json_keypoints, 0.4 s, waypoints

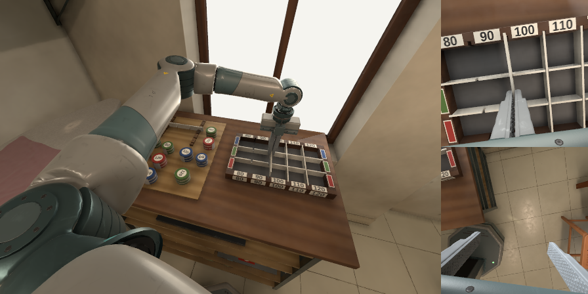R 473 -340 283, 0 0 -100, 0 -100 0, 128. L 655 160 70, 0 0 -100, 37 -93 0, 3. Base. Head 35 43. Camera 123 46 576, 59 41 -69, 57 -82 0
{"right": {"points": [473.7, -339.8, 403.0, 473.5, -265.6, 283.1, 473.4, -413.6, 282.9]}, "left": {"points": [654.7, 160.3, 190.4, 659.2, 149.5, 70.4, 650.6, 171.1, 70.4]}, "base": [0.0, 0.0, 0.000], "head": [0.608, 0.759]}

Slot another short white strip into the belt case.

{"right": {"points": [473.3, -339.4, 403.1, 473.3, -265.2, 283.2, 473.2, -413.2, 283.0]}, "left": {"points": [654.4, 160.4, 187.6, 658.4, 151.0, 67.6, 651.0, 169.7, 67.6]}, "base": [0.1, 0.0, 0.000]}
